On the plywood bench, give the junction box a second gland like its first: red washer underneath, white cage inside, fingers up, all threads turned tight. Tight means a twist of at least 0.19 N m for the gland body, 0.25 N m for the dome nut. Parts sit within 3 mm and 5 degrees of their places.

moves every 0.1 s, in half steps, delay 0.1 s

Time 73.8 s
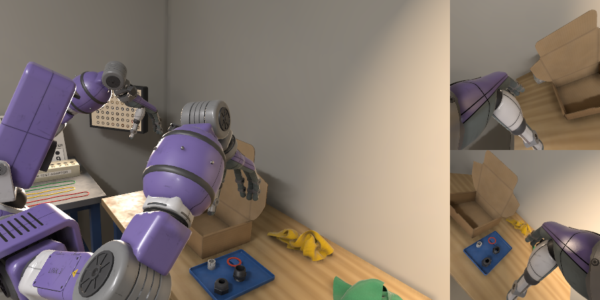C517 R506576411500600500564500577096t515488623i521606624m504606625r487607622e471573336 L436569520500600500436500423096t515512623i521394624m504394625r487393622e358563507

hold
R500496500 L500496500
R499484499e494480497 L499482499e516504504
R499466499e491462494 L499466496e524500504
R499452499501500499500e489446495 L499452499501500499500e527488501
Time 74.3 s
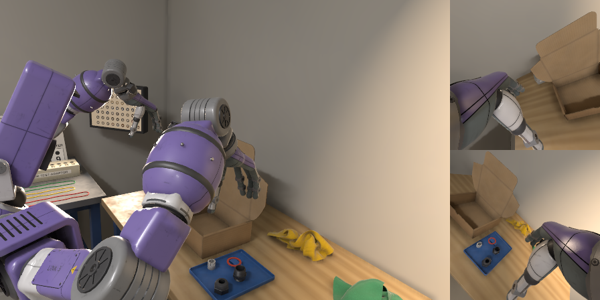C517 R506573411500600500564500577096t515488623i521606624m504606625r487607622e470571336 L436567519500600500436500423096t515512623i521394624m504394625r487393622e359563507

R499446499e487440496 L500444500e525478494
R499446499e489442497 L500448500e521472493
R500452500e492446500 L500452500e517470491
R501460501e493454499 L500460500e511472494
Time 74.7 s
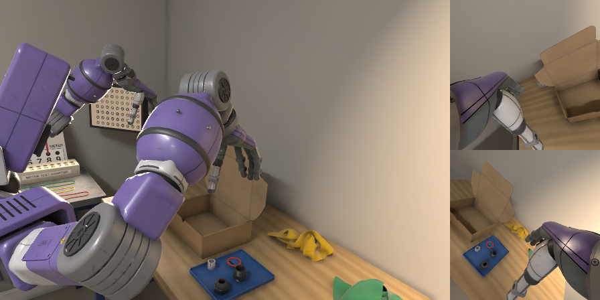C517 R506562410501600501564499577096t515488623i521606624m504606625r487607622e468559335 L436556519501600501436501423096t515512623i521394624m504394625r487393622e364558507

R500460500e494454497 L500460500e511472494
R500460500e494454497 L500460500e511470494
R500456500e493450499 L500456500e513468493
R500458500e494452497 L500460500e514472491
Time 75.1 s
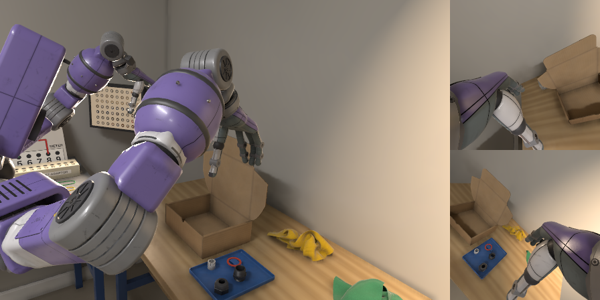C517 R506554410500600501564499577096t515488623i521606624m504606625r487607622e466549335 L436547519501600501436501423096t515512623i521394624m504394625r487393622e367552505

R501464501e494454497 L501464501e515476493
R503474503e497460494 L503474503e513482496
Re499472496 L503490503499500501500
R501498501499500501500
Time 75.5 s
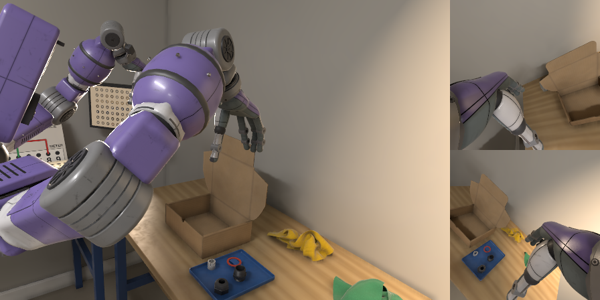C517 R506547411500600501564499577096t515488623i521606624m504606625r487607622e465539334 L436540519501600501436501423096t515512623i521394624m504394625r487393622e369547504

hold
R500498500
hold
hold
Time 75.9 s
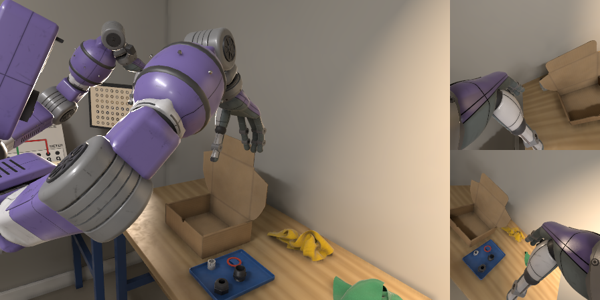C517 R506547411500600500564500577096t515488623i521606624m504606625r487607622e465538334 L436541520500600500436500423096t515512623i521394624m504394625r487393622e370547504

B503502498
B512507494
B523514489
B534521483
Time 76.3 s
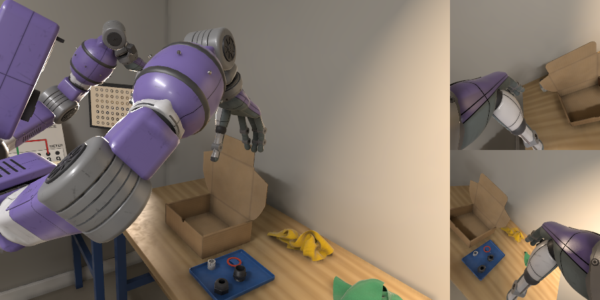C517 R507547411500600500565500576096t515488623i521606624m504606625r487607622e465538336 L438540521500600501435501424096t515512623i521394624m504394625r487393622e371547506

B542526479
B549529475
B555532472
B557533471
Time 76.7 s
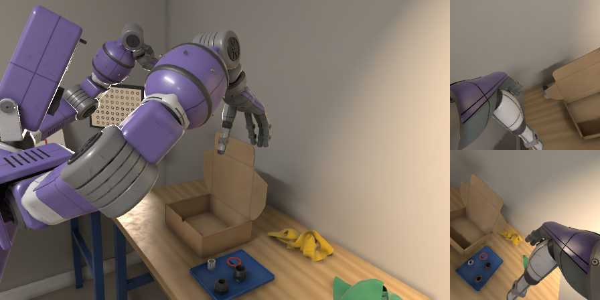C517 R511547424500600500569500572096t515488623i521606624m504606625r487607622e464538349 L449540538500600500431500428096t515512623i521394624m504394625r487393622e380547524

B559535470
B556533472
B551530474
L500498494 B545526477
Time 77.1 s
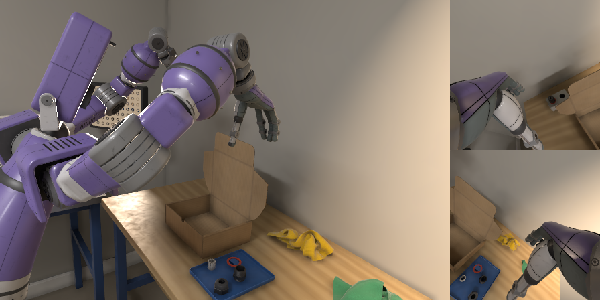C517 R518547440500600500575500566096t515488623i521606624m504606625r487607622e465538368 L466541558500600500425500434096t515512623i521394624m504394625r487393622e396547550

B537523480
B526516486
B517510492
hold
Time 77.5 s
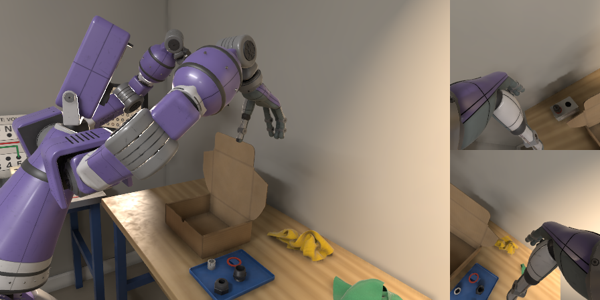C517 R523547448500600500578500562096t515488623i521606624m504606625r487607622e466538380 L477541569500600500422500438096t515512623i521394624m504394625r487393622e408547566

hold
hold
hold
hold
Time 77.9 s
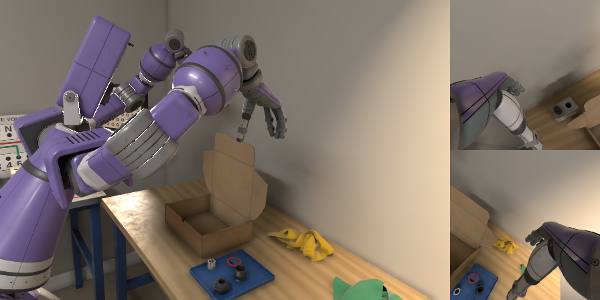C517 R523547447500600500578500562096t515488623i521606624m504606625r487607622e466538381 L477540568500600500422500438096t515512623i521394624m504394625r487393622e409547567

hold
hold
hold
hold
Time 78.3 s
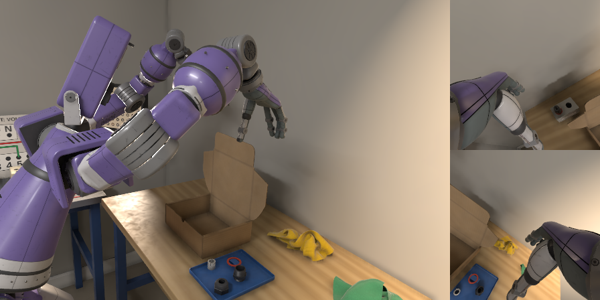C517 R523547447500600500578500562096t515488623i521606624m504606625r487607622e466538381 L477540569500600500422500438096t515512623i521394624m504394625r487393622e409547567

Lr500504501
Li501500500m501500500r500524499
Li502500500m502500500r501557481
Li502500500r502558455
Lr503535451
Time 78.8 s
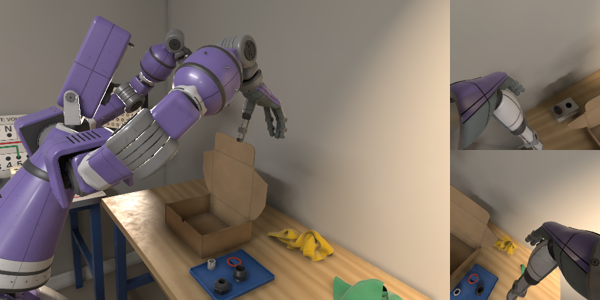C517 R523547448500600500578500562096t515488623i521606624m504606625r487607622e466538381 L477540569500600500422500438096t515512623i522395624m505394625r487426619e409547567

hold
hold
Lr500500495
Lr500499496
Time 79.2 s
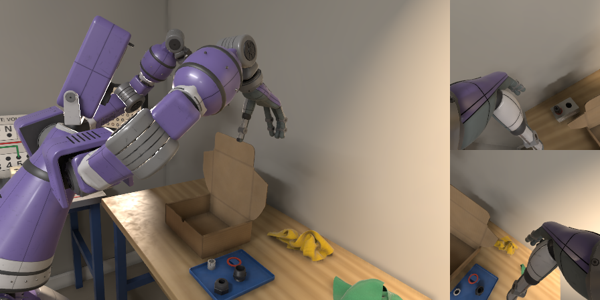C517 R523547448500600500578500562096t515488623i521606624m504606625r487607622e466538381 L477540569500600500422500438096t515512623i523394624m506394625r490461570e409547567

Rr500497501
Ri501500500m501500500r500476499
Ri502500500m502500500r501442481
Ri502500500r502442455
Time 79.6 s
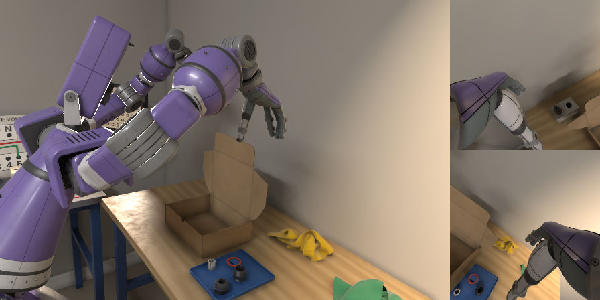C517 R523547448500600500578500562096t515488623i521606624m504606625r487598623e466538381 L477540569500600500422500438096t515512623i523394624m506394625r490460566e409547567

Rr503465451
hold
hold
Rr500500495
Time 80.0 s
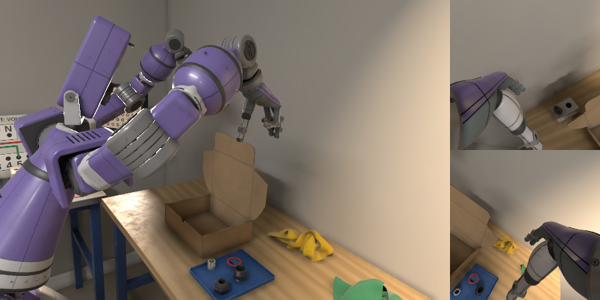C517 R523547448500600500578500562096t515488623i523606624m506606625r490539572e466538381 L477540569500600500422500438096t515512623i523394624m506394625r490460566e409547567

Rt500504501i500493501m500496500r500501496 L500506500t500499500i500502501
Rt500509501i500488501m500491500 L503528503499500499500t500495502i500504502m500503501r500500499e486516517
Rt500511501i500486500m500488500 L504554507496500496500t500499500i500501500m500502500r499500500e474534533
Rt500513500i501488500m500488500 L509580514489500492500e463548545
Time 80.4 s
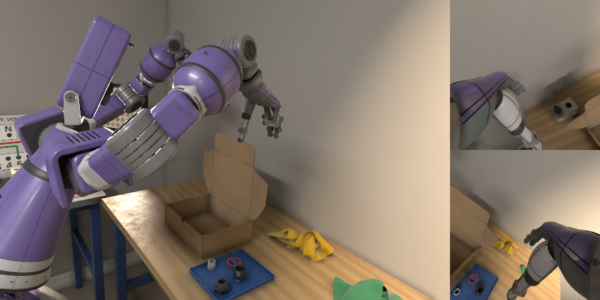C517 R523547447500600500578500562092t515492624i523598625m506602625r490540567e466538381 L477543569501600500422500438096t515511623i523396625m506394626r490460566e408548569

Rt500512500i501490500m500488500 L514600517483500489500e453560549
Rt500506500i500494500m500489500e500502500 L519612521479502485500i501496499r501500500e451574548
Rt500506500m501495500 L520612522476502482500
Rt500503500i500499500m501500500 L522606526474500481500
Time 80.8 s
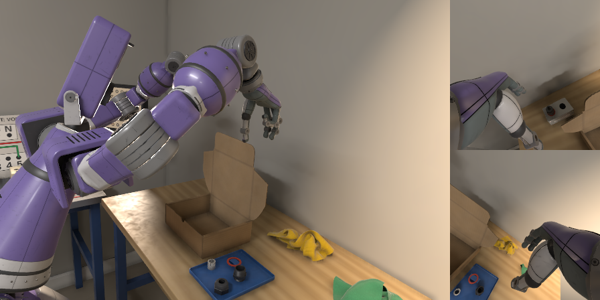C517 R523547448500600500578500562063t515507624i524584625m506586625r490540566e467538381 L480562572508599490421500438096t515511623i523399626m506396625r490460566e399560578

Rt500511500i500495500m500497500r500500498 L523608528474500481500
Rt500502500i500499500m500498500r500500499 L526610531471502478500
Rt500499500i500501500 L526608531470502476500
Rr500500501 L527606532470500476500
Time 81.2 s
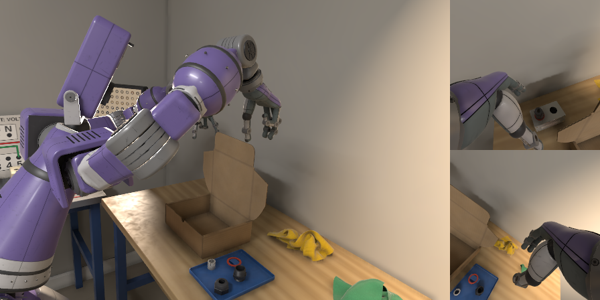C517 R523547448500600500578500562052t515514624i524580625m506583625r490540565e467538381 L486584576522593471421500439096t515511623i524396625m506396625r491460566e392580583

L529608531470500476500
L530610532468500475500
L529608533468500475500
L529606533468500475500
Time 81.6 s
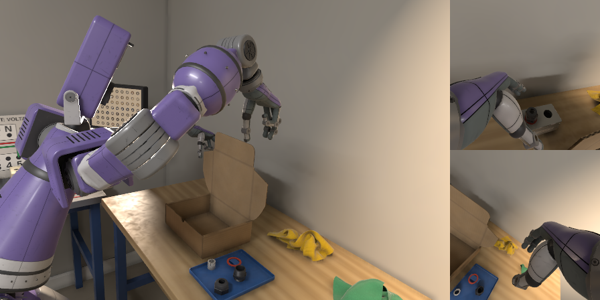C517 R523547448500600500578500562057t515511624i524583625m506583625r490540566e467538381 L492606582536579451420500440096t515511623i524396625m506396625r491460566e386598581

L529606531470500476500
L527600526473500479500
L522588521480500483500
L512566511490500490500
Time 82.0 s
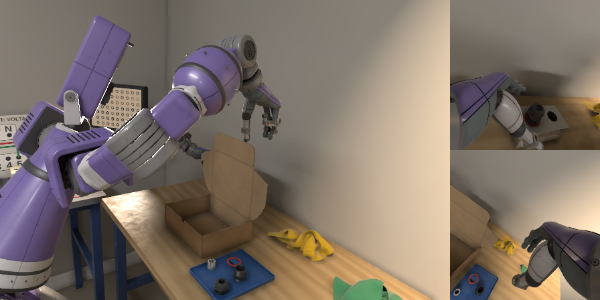C517 R523547448500600500578500562057t515511624i524583625m506583625r490540566e467538381 L499627588547560436420499440096t515511623i524396625m506396625r491460566e389611574

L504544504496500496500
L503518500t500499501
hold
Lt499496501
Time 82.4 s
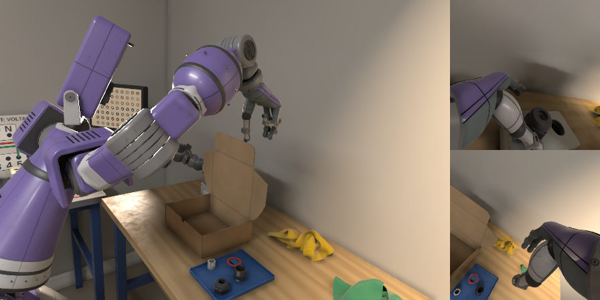C517 R523547448500600500578500562057t515511624i524583625m506583625r490540566e467538381 L500637589550554432420500441096t516513622i524396625m506396625r491460566e392614570

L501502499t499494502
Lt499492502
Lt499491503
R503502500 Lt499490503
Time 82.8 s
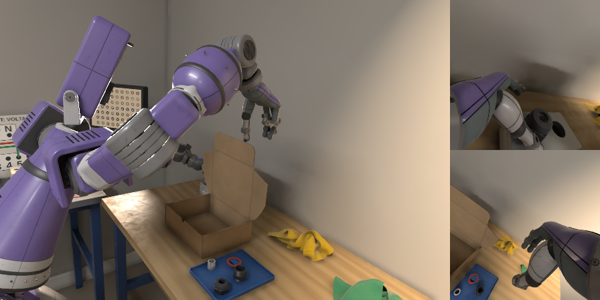C517 R523547448500600500578500562057t515511624i524583625m506583625r490540566e467538381 L500637590550554432419500441096t515516622i524396625m506396625r491460566e392614570

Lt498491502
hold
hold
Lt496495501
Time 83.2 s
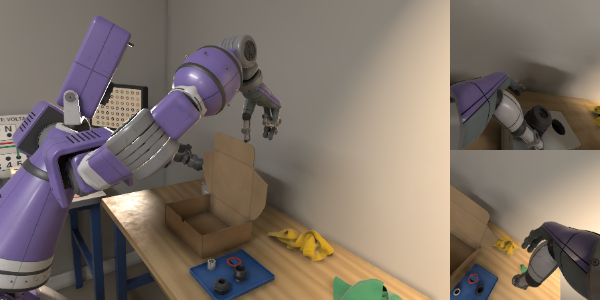C517 R523547447500600500578500562057t515511624i524583625m506583625r490540566e467538381 L500637589550554432420500441096t517509624i524396625m506396625r491460566e393614570

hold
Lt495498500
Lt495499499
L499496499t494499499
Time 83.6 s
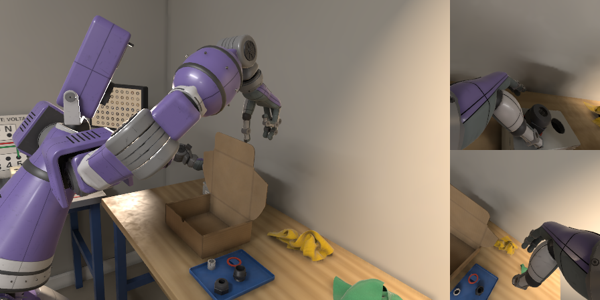C517 R523547447500600500578500562057t515511624i524583625m506583625r490540566e467538381 L500637589550554432420500440096t517507624i524396625m506396625r491460566e393614570

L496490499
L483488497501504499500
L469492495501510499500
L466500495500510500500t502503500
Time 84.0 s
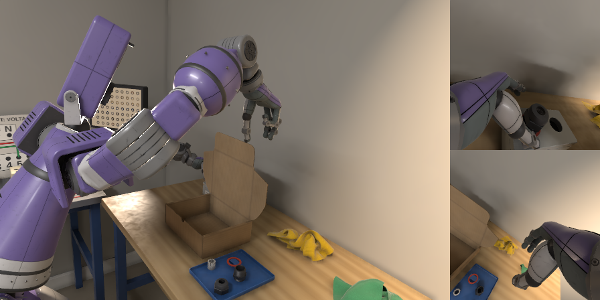C517 R523547448500600500578500562057t515511624i524583625m506583625r490540566e467538381 L498635589549554432419500442095t512506623i524396625m506396625r491460566e391614571

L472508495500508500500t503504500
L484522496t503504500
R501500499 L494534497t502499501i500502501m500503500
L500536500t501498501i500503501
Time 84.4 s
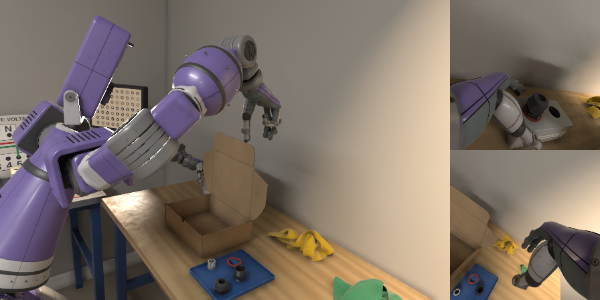C517 R523547448500600500578500562057t515511624i524583625m506583625r490540566e467538381 L493638588546555430416500446096t515510623i524396625m506396625r491460566e387616572

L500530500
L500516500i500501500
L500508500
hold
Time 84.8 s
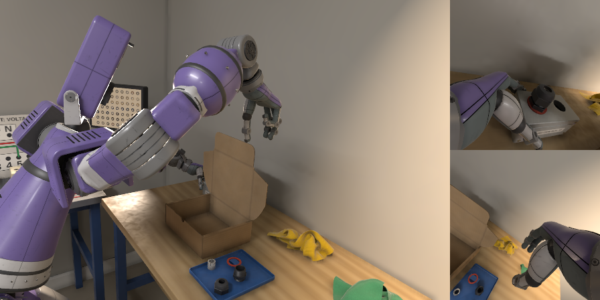C517 R523547447500600500578500562057t515511624i524583625m506583625r490540566e467538381 L493643588546554430416500446094t515508624i524399626m506399625r491460566e387618570

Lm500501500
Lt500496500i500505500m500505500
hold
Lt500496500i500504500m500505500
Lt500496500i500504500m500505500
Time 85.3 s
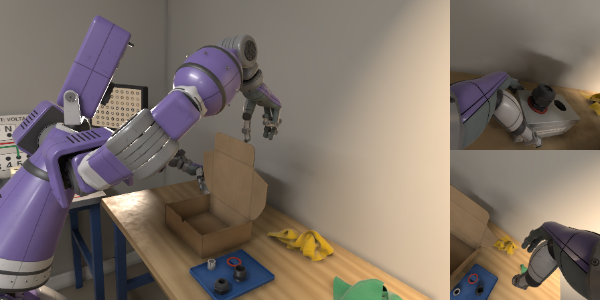C517 R523547447500600500578500562057t515511624i524583625m507583625r490540566e467538381 L493643588546554430416500446086t515504625i524403626m506403625r491460566e388618570

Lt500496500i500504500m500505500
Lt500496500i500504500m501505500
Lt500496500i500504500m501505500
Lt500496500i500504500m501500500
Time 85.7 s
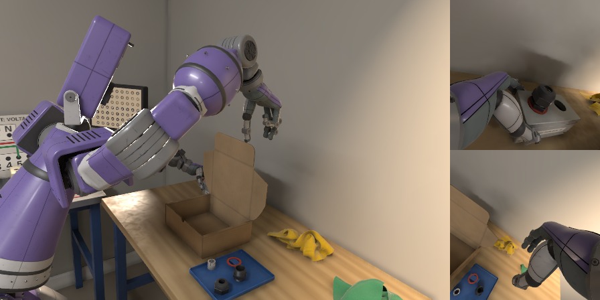C517 R523547447500600500578500562057t515511624i524583625m506583625r490540566e467538381 L493643588546555430416500446077t515499625i524408626m506408625r491460566e388618570

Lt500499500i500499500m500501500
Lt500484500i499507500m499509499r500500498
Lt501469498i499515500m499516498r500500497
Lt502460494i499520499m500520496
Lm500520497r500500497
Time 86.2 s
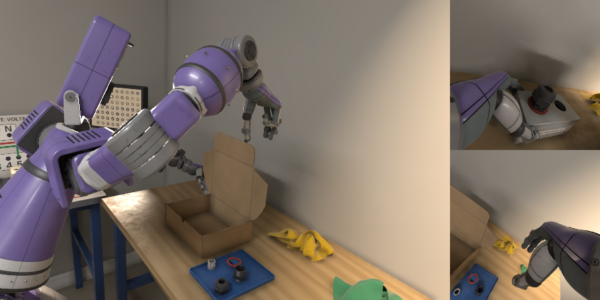C517 R523547447500600500578500562057t515511624i524583625m506583625r490540566e467538381 L493643588546555430416500446070t515495625i524410625m506410625r491460563e388618570

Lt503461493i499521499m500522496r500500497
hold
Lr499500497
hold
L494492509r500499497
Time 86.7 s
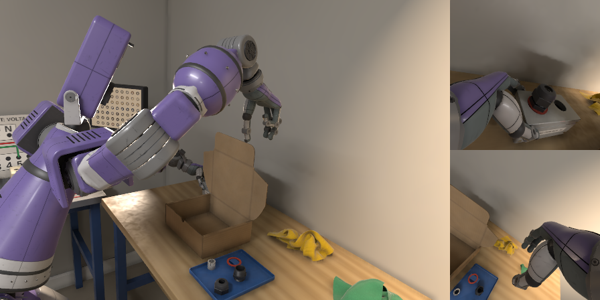C517 R523547447500600500578500562057t515511624i524583625m506583625r490540566e467538381 L493643588546555430416500446070t515495624i524410625m507410625r490459559e388618570

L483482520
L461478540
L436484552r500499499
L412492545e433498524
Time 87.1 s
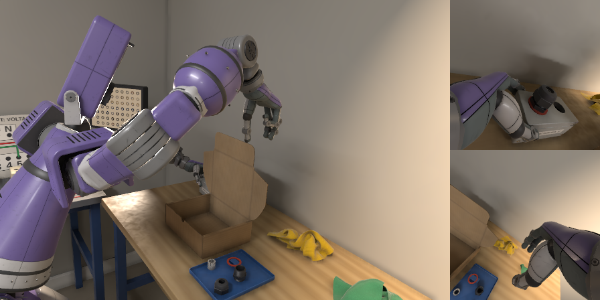C517 R523547447500600500578500562057t515511624i524583625m506583625r490540566e467538381 L488641593546555430416500446070t514495624i524410626m507410625r490458557e385617571

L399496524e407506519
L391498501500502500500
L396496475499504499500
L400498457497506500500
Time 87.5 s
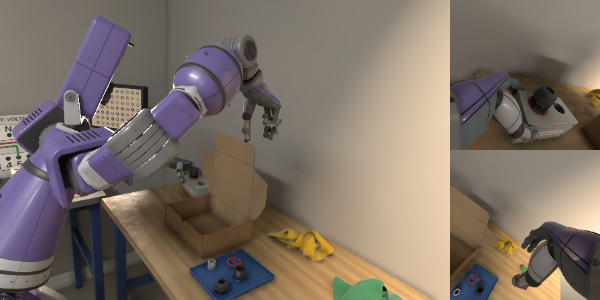C517 R523547448500600500578500562057t515511624i524583625m507583625r490540566e467538381 L467640597545555430416501446070t514495624i524410626m507410625r490458556e367618575

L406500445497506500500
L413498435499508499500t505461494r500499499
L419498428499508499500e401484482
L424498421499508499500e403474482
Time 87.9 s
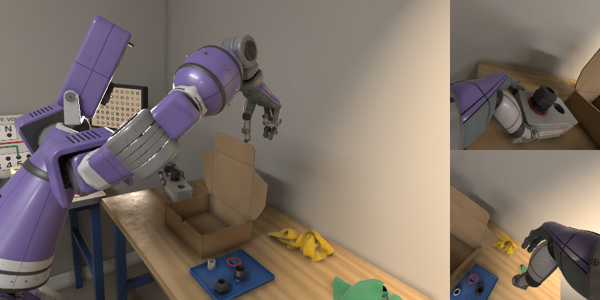C517 R523547447500600500578500562057t515511624i524583625m506583625r490540566e467538381 L448640585543555428414501449070t514495624i524411626m507410625r490457556e344619572

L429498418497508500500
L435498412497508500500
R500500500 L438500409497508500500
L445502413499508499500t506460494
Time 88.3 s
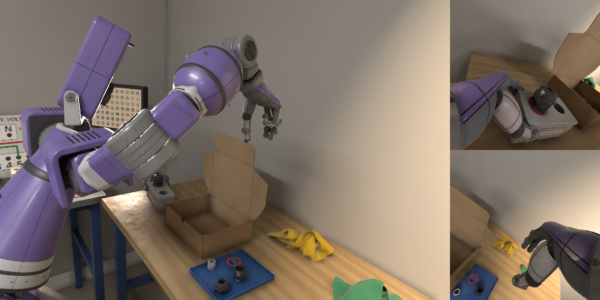C517 R523547447500600500578500562057t515511624i524583625m507583625r490540566e467538381 L433640568539555426412500453070t515495624i524411626m507411625r490457555e325612568

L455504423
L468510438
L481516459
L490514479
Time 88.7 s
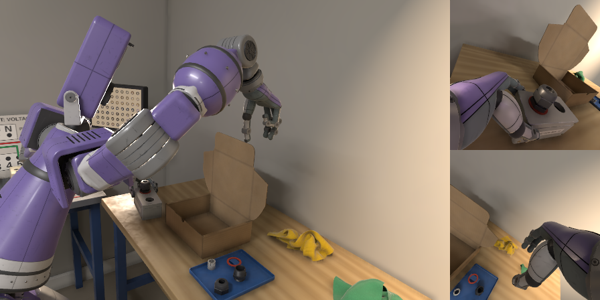C517 R523547447500600500578500562057t515511624i524583625m506583625r490540566e467538381 L425642553538555425411501455070t516495625i524411626m507411625r490457555e314607562

L497510492t503464495i498519499m499519497
Lt501483499i499508500m499509499
Lt499500500i501500500m500499500
Lt500501500i500499500
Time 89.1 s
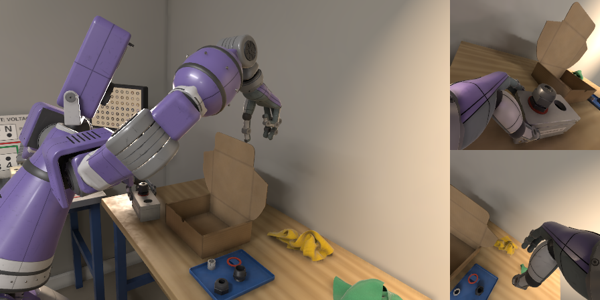C517 R523547447500600500578500562057t515511624i524583625m507583625r490540566e467538381 L424643551538554425410501455071t516496624i523410625m506411625r490457555e312608560

Lt500501500i500498500m500498500
Lt500501500i500498500m500498500
Lt500503500i500496500m500496500
Lt500508500i500491500m500492500r500502504
Lt500509500i500491500m500491500r500503506
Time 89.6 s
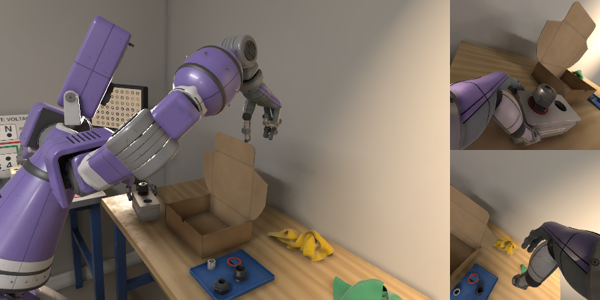C517 R523547447500600500578500562057t515511624i524583625m506583625r490540566e467538381 L424643551538554425410500455080t516501624i524405626m506406625r490457556e313608561

Li500496500m500494500r500502508
Lt499501500
Lr500500504
hold
